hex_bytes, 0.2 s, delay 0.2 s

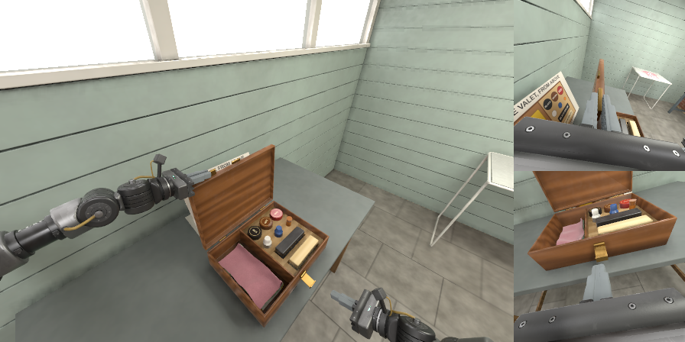R 259 707 282, -64 42 64, 70 0 71, 0. L -171 385 521, 69 17 70, 71 -3 -70, 8. Base. Head 0 35. Camera 813, 0 58 81, 100 0 0

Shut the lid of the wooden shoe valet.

800800800800800800FF180693380682B7FC8E9F0E800800800800800
